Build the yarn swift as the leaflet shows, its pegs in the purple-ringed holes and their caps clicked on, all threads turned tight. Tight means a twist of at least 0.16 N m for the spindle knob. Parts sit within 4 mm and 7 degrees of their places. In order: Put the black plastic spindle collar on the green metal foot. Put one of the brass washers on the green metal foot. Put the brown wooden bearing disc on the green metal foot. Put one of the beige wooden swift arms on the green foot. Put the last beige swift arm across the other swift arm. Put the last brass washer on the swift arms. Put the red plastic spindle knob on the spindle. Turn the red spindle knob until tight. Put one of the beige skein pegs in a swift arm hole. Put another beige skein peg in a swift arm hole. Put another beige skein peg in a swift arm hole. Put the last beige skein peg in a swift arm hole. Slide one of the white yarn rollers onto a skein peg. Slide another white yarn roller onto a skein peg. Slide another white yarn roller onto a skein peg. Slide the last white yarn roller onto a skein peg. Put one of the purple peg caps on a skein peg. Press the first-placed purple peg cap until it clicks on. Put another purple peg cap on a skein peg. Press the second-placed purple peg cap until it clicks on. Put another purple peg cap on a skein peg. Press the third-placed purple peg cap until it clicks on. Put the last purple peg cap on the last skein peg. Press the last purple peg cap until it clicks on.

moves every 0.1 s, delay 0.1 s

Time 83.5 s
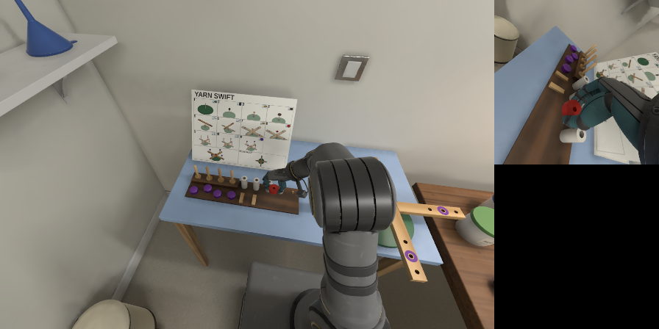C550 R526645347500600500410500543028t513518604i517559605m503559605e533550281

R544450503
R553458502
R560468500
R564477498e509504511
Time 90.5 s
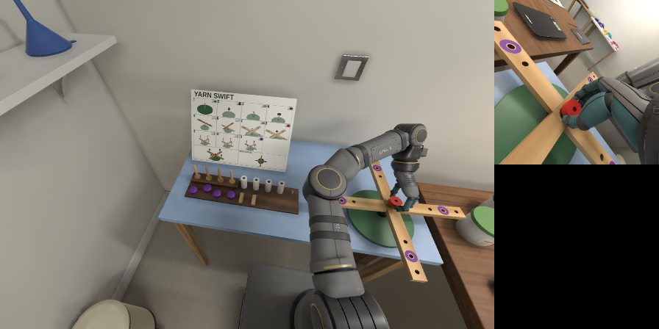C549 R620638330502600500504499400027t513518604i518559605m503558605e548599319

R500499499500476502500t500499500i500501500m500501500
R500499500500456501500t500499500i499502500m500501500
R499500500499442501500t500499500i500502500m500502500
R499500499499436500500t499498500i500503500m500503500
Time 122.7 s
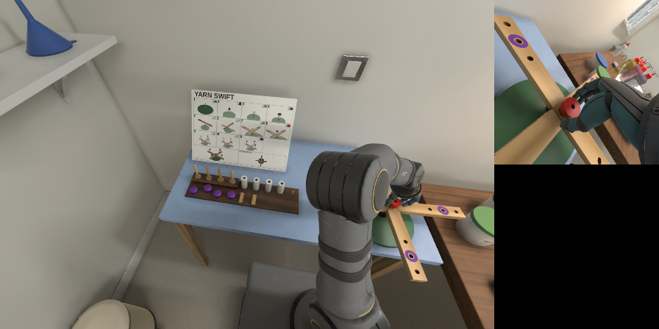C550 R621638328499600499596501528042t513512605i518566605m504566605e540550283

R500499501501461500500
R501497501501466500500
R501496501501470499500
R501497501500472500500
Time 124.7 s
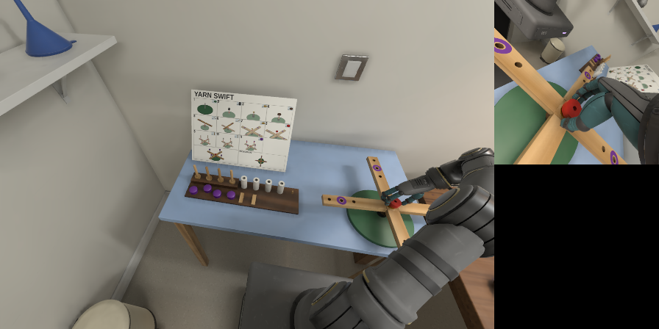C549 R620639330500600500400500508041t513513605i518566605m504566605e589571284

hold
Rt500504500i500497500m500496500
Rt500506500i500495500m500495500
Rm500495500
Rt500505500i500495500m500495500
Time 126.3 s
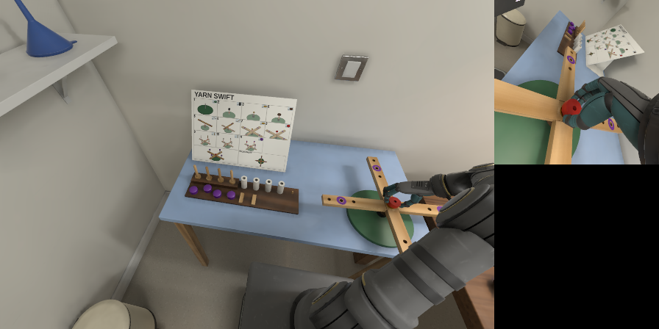C549 R620639331500600500428500570028t513520604i518560605m503561605e580558276

R501500500500563499500
R501500500500563500500
R501500500500563500500
R501500499500562500500
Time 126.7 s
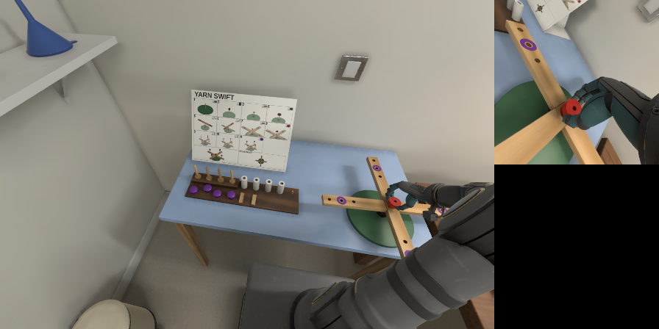C549 R620639331500600500495500600028t513520604i518560605m503561605e567549270

R501500499499557499500
R501500499499550499500
R501500499499541499500
R502500499500535499500
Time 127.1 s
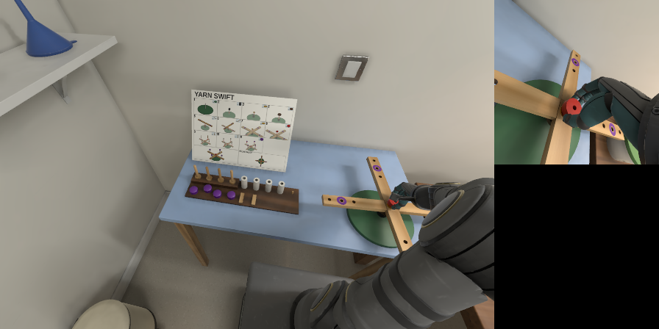C550 R620638328499600499552501586027t513521604i518561605m503561605e560545265

R501501499500532500500
R501501499500533500500
R502500499499536500500
R502500499498540499500
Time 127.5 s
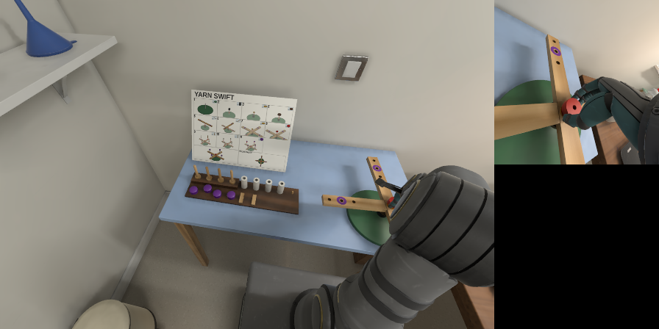C550 R620638329498600501584501554027t513521604i519561605m503561605e550545273

R503499499498543499500
R502498499498545498500t503518495i498485496
R502498499498545499500e469532543
R502498499498538499500
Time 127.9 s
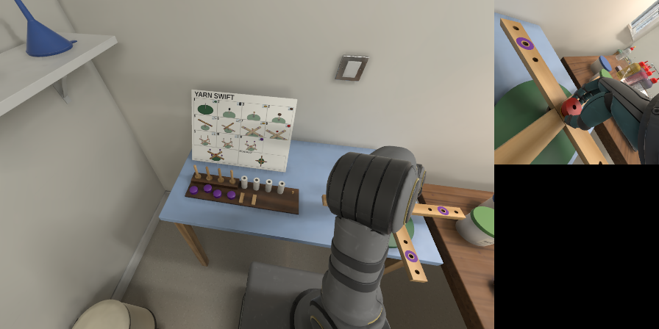C550 R620638329499600501600501506026t509521604i519560605m503559605e536554288

R502499499498528499500t508519495
R501499498498520499500
R500499499500499500500t512520494i498487496
hold
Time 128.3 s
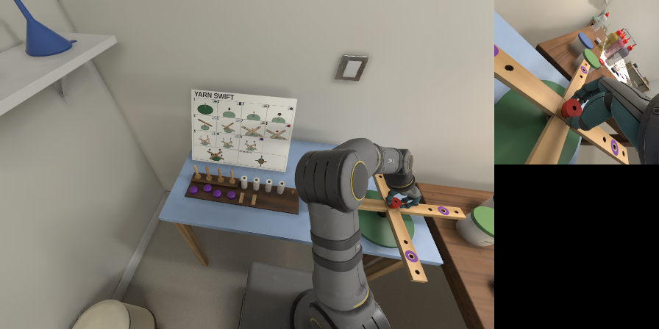C550 R620638329500600501597500476026t507520604i519559605m503559605e533559294

hold
hold
Rt511520494
R501499500t510518495i498488496m500495498
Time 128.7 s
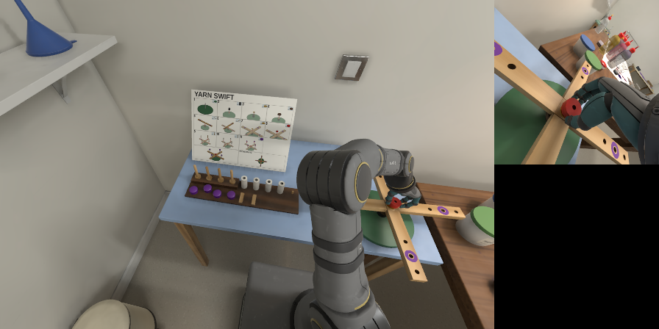C549 R620639331499600502598501481026t509521604i519560605m503559605e533559295

Rt505508499i499494499m500498500
Rt499500500i500501500m500501500
Rt500499500
Rt500499500i500502500m500502500
Rt501498500i500502500m500502500
Rt501497500i500504500m500504500
Rt503490500i499507500m500508500
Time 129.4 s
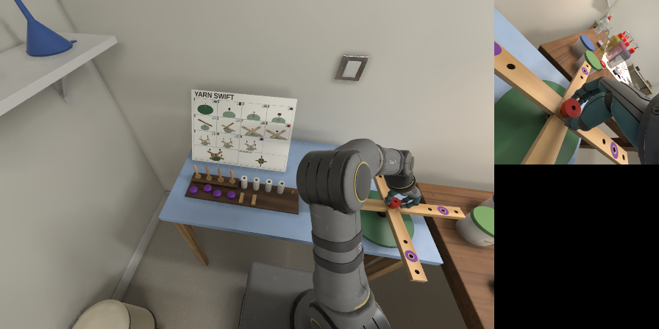C550 R620638329500600501598501482031t508518604i519562605m503561605e534557292

Rt503492500i499505500m500506500
Rt503495500i499503500
Rt502499500
hold
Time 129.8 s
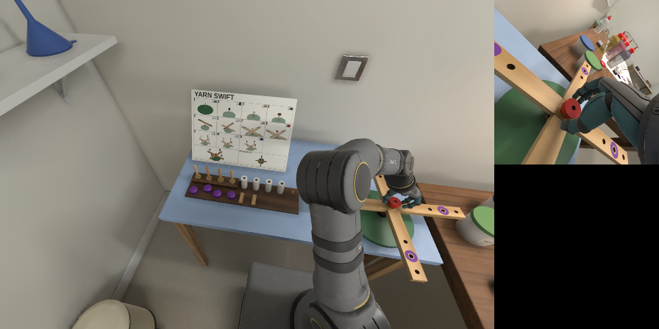C550 R620638329500600501598501482046t511510604i518568605m503568605e534557292

Rt501500500
R500499500
R501497500
R501490500
R500481500
R491475505500498500500
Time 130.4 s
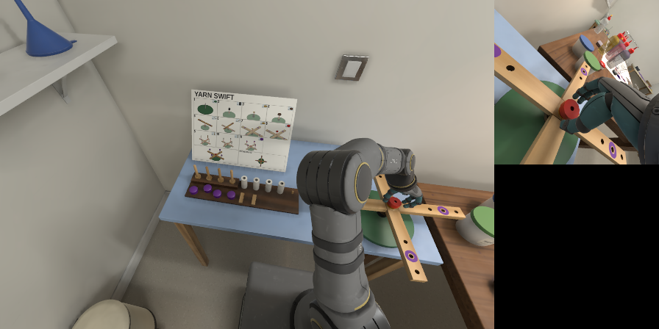C550 R620636329499600501598501482046t512510604i518568605m503568605e534557292

R479473511500495500500
R463481519500490500500
R450491524500486500500
R441500527500482500500
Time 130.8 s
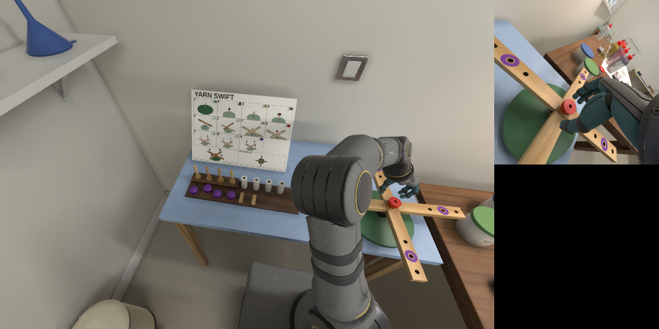C549 R610629336500600502600500490046t512510604i518568605m503568605e528555287

R438503527500480500500
R438504526499478500500
R439504524499477500500
R441504523499477501500
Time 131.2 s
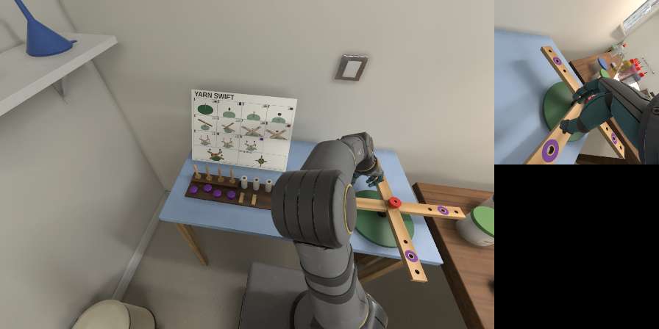C550 R591629342500600501599500513046t512510604i518568605m503568605e522552278

R442504521500477501500
R444504520500476501500
R445504518500476500500
R446504517500476500500
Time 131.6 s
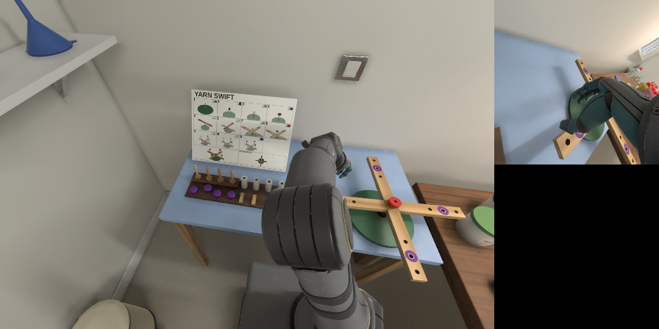C550 R571630349500600500591500540046t512510604i518568605m503568605e519551271

R446504516500477500500
R446503515500477501500
R445503514500476501500
R445503513500476501500
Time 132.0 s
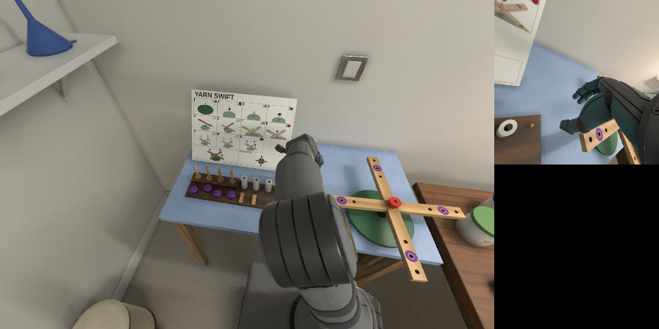C550 R549631355500600500574500567046t512510604i518568605m503568605e518550267

R444504513500476500500
R441504513500476500500
R439504512500477500500
R437504511500477501500
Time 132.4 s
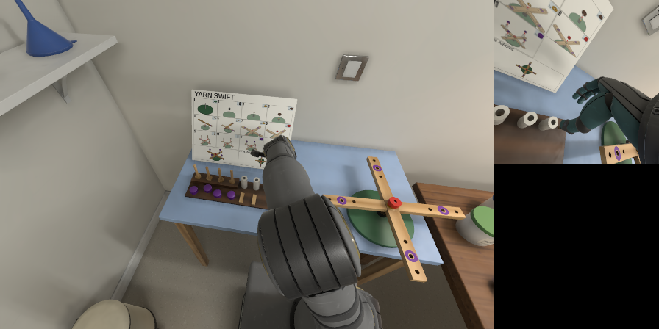C550 R529633359500600500552500585046t512510604i518568605m503568605e517550266

R435504510500478501500
R434503509500479501500
R435503508500481500500
R440503506500484500500
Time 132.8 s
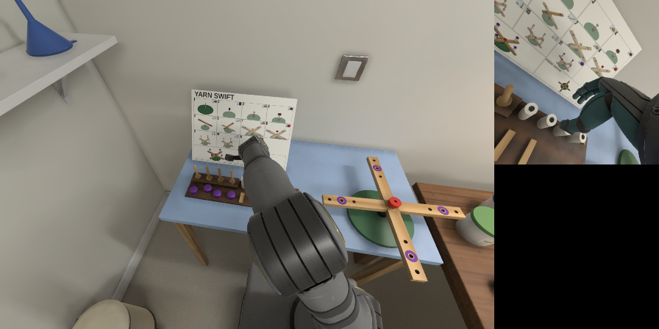C550 R508634362500600500532500595046t512510604i518568605m503568605e515551267

R449503505500488500500
R460503503500492501500
R471502502
R481501501500498501500
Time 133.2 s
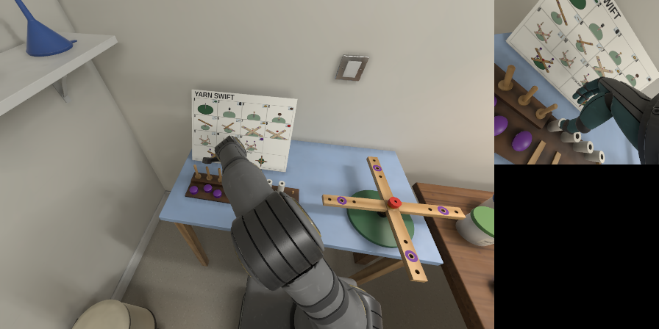C550 R490635364500600500518500598046t512510604i518568605m503568605e510556270

R488500501
R494500501
R497499501
hold
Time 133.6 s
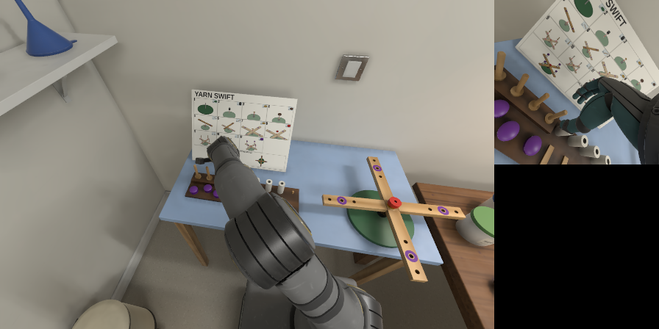C550 R486636364500600500517500599046t512510604i518568605m503568605e508557270

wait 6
R502500500
R503500500
hold
R502499500
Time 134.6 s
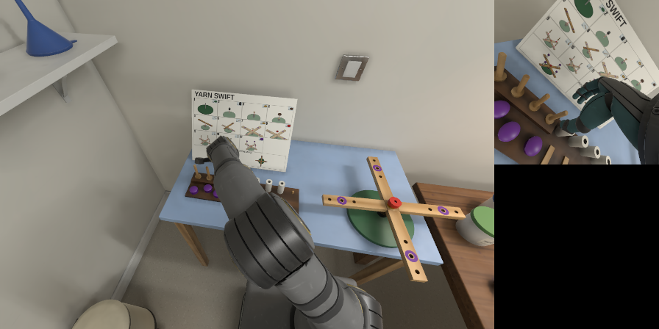C550 R486636364500600500517500599046t512510604i518568605m503568605e508557270

hold
hold
R501512499t500502500i500499500m500499500
R500525498t500507500i500493500m500493500
R500540498500499500500t500512500i500488500m500488500
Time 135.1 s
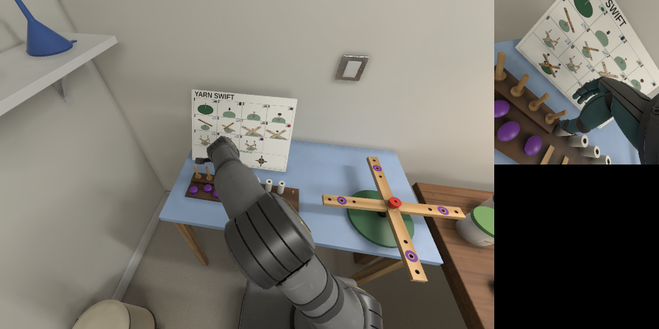C550 R487636364500600500517500599045t512510604i518568605m503568605e508557270

R500546498t500502500i500498500m500499500
R501541499t501508499i499496499m500498499
R501530500t500502500i500496500m500496500
R501516500t500503500i500495500m500495500
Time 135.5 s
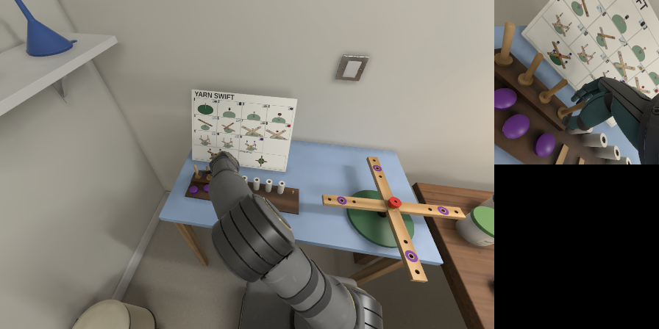C550 R486652363500600500516500599029t513519604i518560605m503562605e502563273

R501507500t500503500m500496500
Rt500505499i500497499
Rt501513497i499492498m500496499
Rt500499500i499500500m501500500
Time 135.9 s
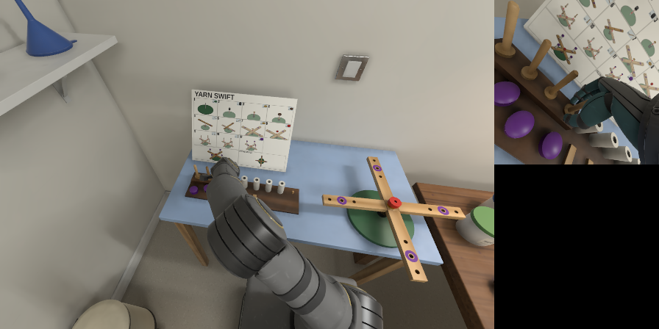C550 R486655363500600500516500599020t513524604i518555605m503557605e502564274

Rt500503500i500498500m500498500
Rt499498502i501500502m500497501
Rt500501501i501497501m500496500
Rt500502501i500496500m500495500
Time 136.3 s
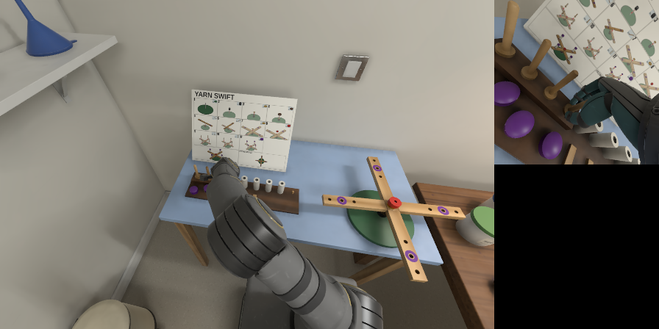C550 R486655363500600500516500599014t513526604i518553606m503554605e502564274

Rt500504500i500493500m500495500
Rt500505500m500495500
Rt500505500i500494500m500495500
Rt500505500i500494499m500495500
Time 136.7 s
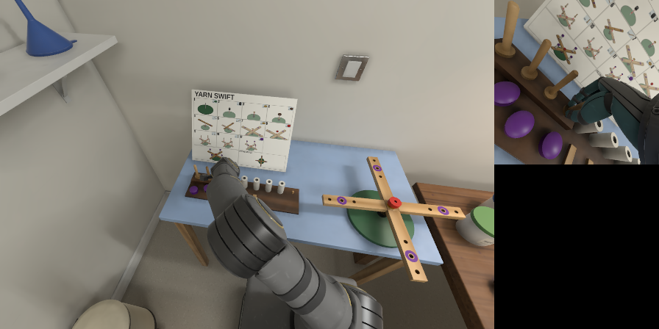C550 R486655363500600500516500599005t513530605i518547606m503548605e502564274

Rt500502499i499497498m500499499
Rt500507497i499494497m500498498
Rt501513495i499492497m500497498
Rt501514495i499492497m500496498
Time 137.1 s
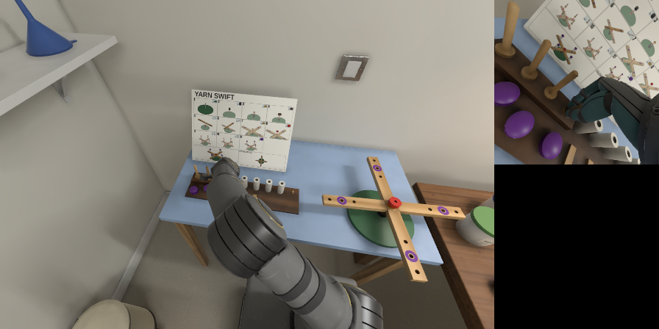C550 R486655363500600500516500599002t513531604i518544605m503547605e502564274

hold
Rm501494497
Rm501493497
hold
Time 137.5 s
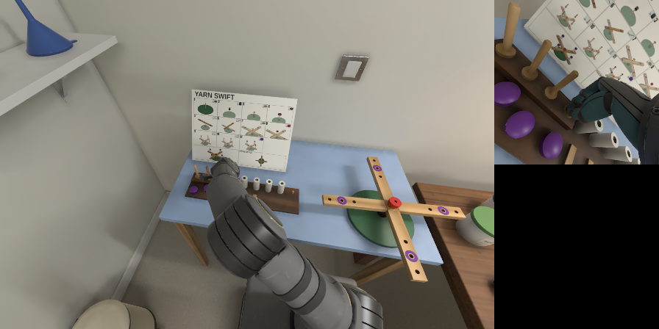C550 R486655363500600500516500599000t513533604i517541604m503548605e502564274

hold
hold
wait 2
R501498500
R501490500
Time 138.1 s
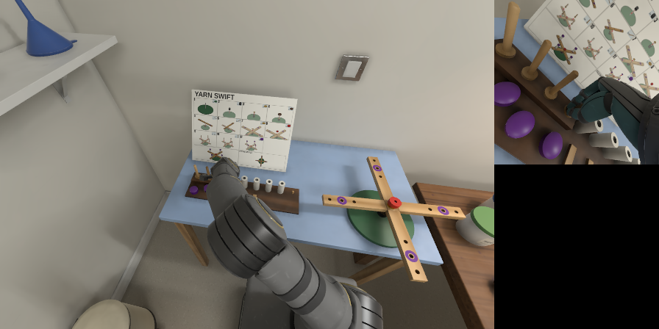C550 R486655363500600500516500599000t513533604i517541604m503548605e502564274

R502480500
R505467500500501500500
R511458499
R524454498500503500500
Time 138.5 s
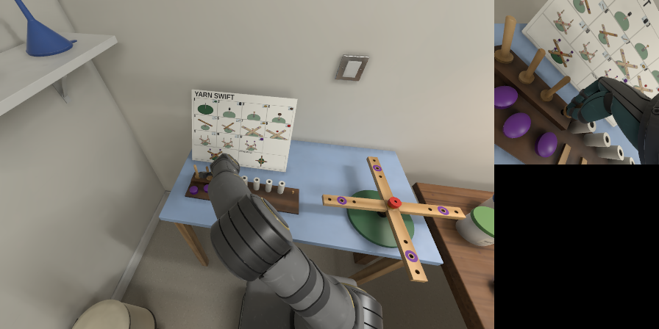C550 R487649363500600500517500599000t513533604i517541604m503548606e504561272

R540455496500505500500i500496499m501492496
R554464493500506500500
R563475492500507500500
R567485491500508500500
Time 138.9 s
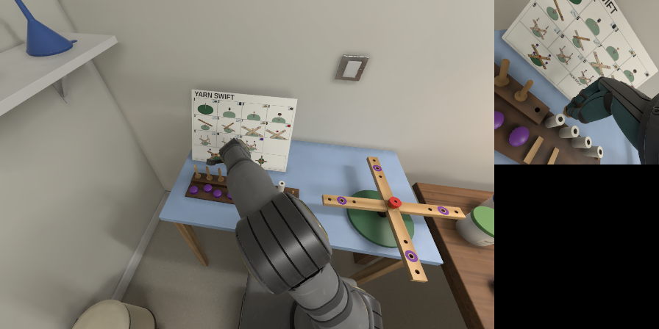C550 R498634362500600500521500598000t513533604i518541605m503548605e513553267

R569492490499509500500
R569495489499510500500
R570496489500510500500
R569496489500510499500
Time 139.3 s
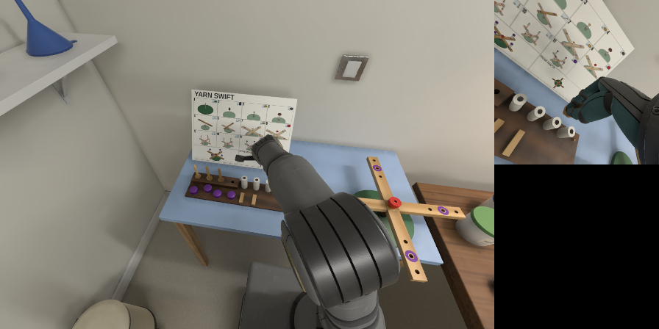C550 R521630359500600500531500595000t513533604i518541605m503548605e524546264

R569496488500510499500e524493492
R569496487499511499500
R569496487500512500500
R569496486500512500500
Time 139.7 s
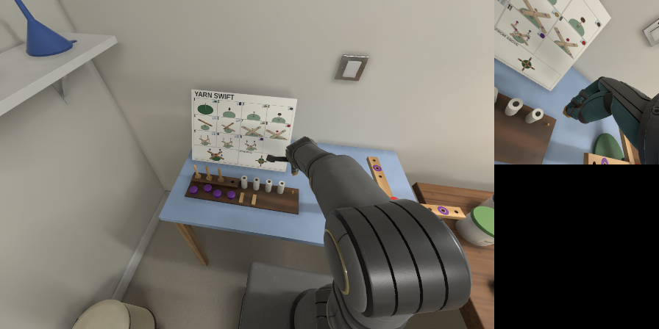C550 R548628354500600500544500590000t513533604i518541605m503548605e536543261

R569496486500512500500
R569496485500511499500
R569496485500512499500
R569496484500512499500m501491495
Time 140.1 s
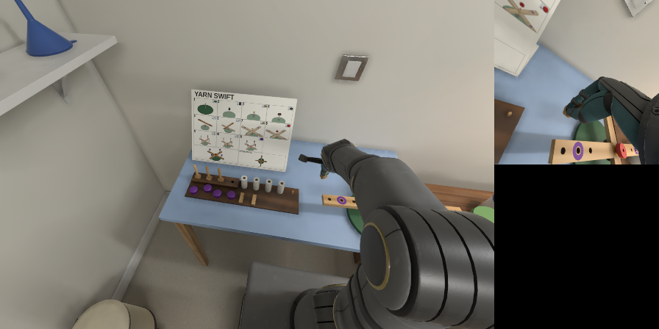C550 R568627350499600500554500584000t513533604i518541605m503548605e541542260

R569496484500512500500
R568496483500511500500
R568496483500511500500i499497499m500492496
R568496482499511499500t501509496i499499499m500493496e536505494
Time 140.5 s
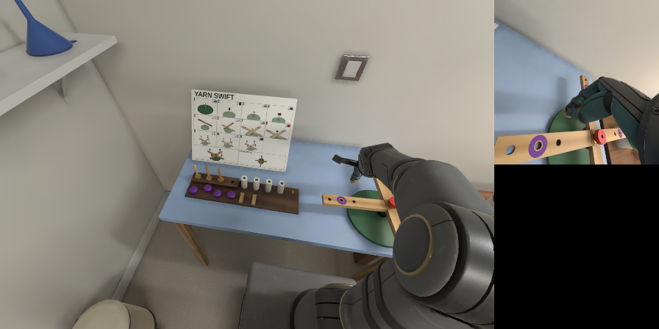C550 R592626344499600500566500575000t513533604i518541605m504548605e551542259

R568496482500511499500t501511496i499498499m500492496e534506495
R567496481500510499500i500497499m500491496e533508495
R567496481500509500500e534510494
R567496480500509500500i500496498m501491495e535512493
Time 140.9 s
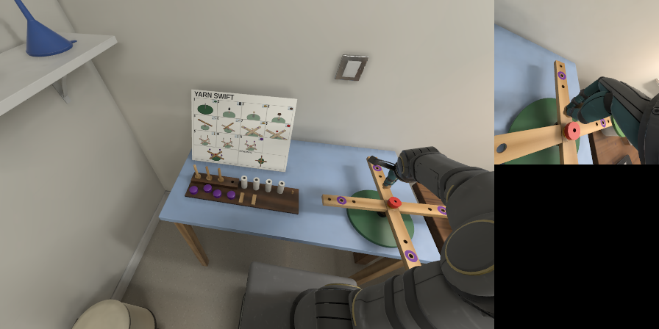C549 R618626339500600500576500565000t513533604i518542605m503548605e566547259

R567496480500509500500t500508497i499494497m501493496
R566498479500508499500t500507498i499495498
R565500479500507499500m500493497
R558504481500506499500t500509497i499495498
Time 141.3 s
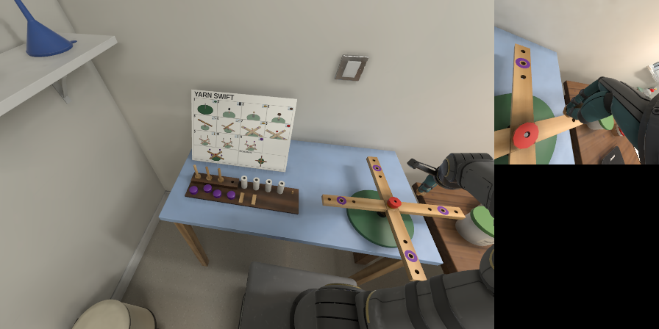C549 R638625333499600500582500557000t513533604i518541604m503547605e575551257

R549507484t500508497i499496498m501494497
R536510488500503499500
R525512492
R514512496i500497499
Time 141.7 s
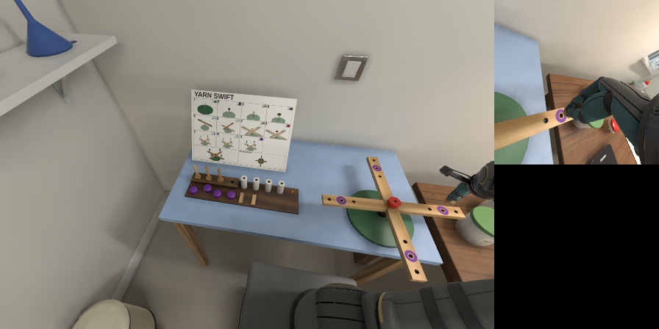C549 R656627327500600500585500553000t512532604i517540604m503547605e585557255

R506510499500500500500e509508497
R502507500
hold
hold
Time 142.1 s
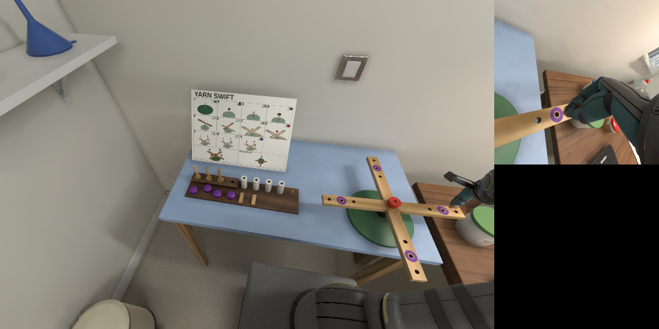C549 R660631326500600500585500552000t512532604i518540605m503547605e589561254

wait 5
R499500500
R498500500
hold
R499500501
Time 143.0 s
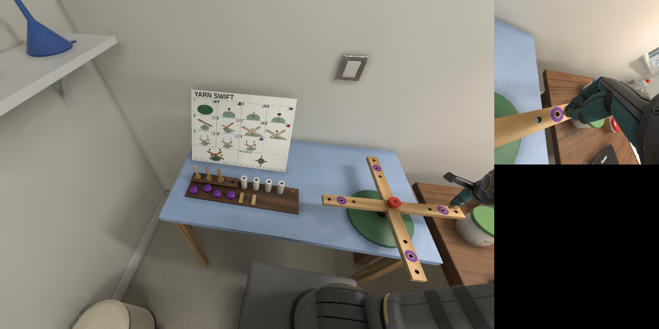C549 R660631326500600500585500552000t512532604i518540605m503547605e589560254

Rt501507498i499496498
hold
hold
R499506502498500498500
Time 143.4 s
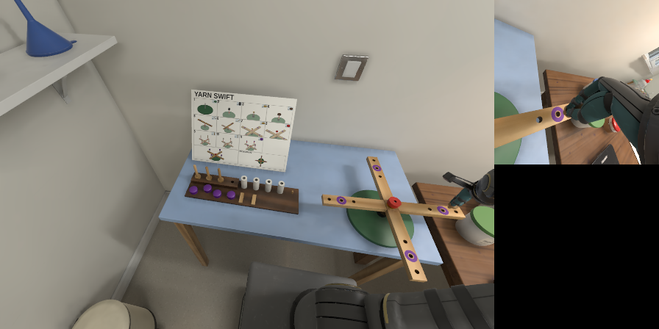C549 R660631326500600500585500552000t512532604i517540604m503547605e589560254

R498511503497500497500
R497515504e503503504
R498514503t502509497e505505500
R500513501500500501500
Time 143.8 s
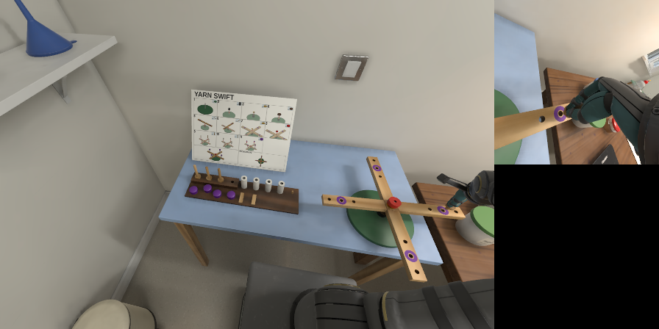C549 R659634326502600498585499552000t512532604i517540604m503547605e589560256

R501512501501500503500
R502513500501500506500
R502514500501500507500
R502516500
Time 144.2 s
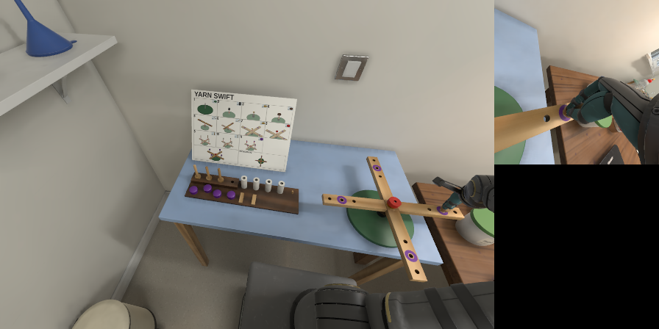C549 R659639327499600498585501552000t513532604i517540604m503547605e592563255

R500518500500500503500
R499519500t502510497i500495498m500493497
R498519500t502512496i500494497
R499515501
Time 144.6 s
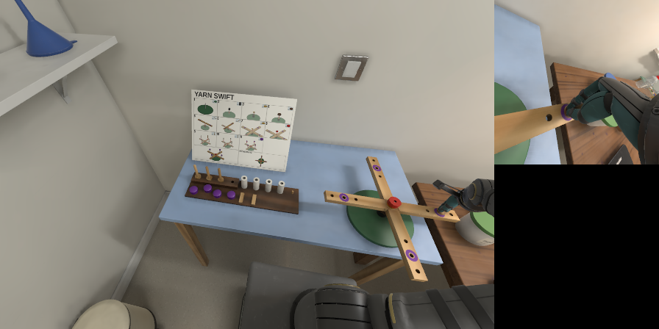C549 R660643327495600499585505552000t513532604i517540604m503547604e595566255

R499511500i499495498m501495499
hold
R499511500
hold
